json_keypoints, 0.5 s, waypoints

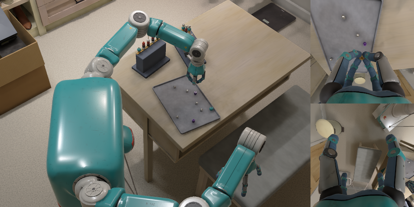R 528 -178 301, 0 0 -100, 0 100 0, 126, tips 0 -73 123, 72 0 123, 0 72 123, -72 0 123. L 480 431 111, 0 0 -100, 33 94 0, 9, tips 0 10 123, 11 0 123, 0 -13 123, -11 0 123. Base. Camera 173 -791 1514, 6 61 -79, 100 -8 1
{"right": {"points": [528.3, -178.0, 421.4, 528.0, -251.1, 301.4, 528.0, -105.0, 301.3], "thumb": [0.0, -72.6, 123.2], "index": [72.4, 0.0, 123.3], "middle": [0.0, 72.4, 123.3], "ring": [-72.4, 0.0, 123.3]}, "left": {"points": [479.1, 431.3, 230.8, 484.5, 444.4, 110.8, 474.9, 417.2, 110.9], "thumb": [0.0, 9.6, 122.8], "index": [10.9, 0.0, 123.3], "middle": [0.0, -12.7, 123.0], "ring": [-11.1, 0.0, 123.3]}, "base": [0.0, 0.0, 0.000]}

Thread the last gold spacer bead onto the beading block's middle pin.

{"right": {"points": [528.1, -177.9, 421.3, 528.0, -251.0, 301.3, 528.0, -104.9, 301.4], "thumb": [0.0, -72.5, 123.2], "middle": [0.0, 72.3, 123.3], "ring": [-72.3, 0.0, 123.3]}, "left": {"points": [412.6, 508.7, 295.3, 415.7, 517.5, 175.2, 410.7, 498.2, 175.3], "thumb": [0.0, 4.0, 120.2], "index": [1.8, 0.0, 118.5], "middle": [0.0, -3.8, 118.9], "ring": [-2.0, 0.0, 118.5]}, "base": [0.2, 0.0, 0.000]}
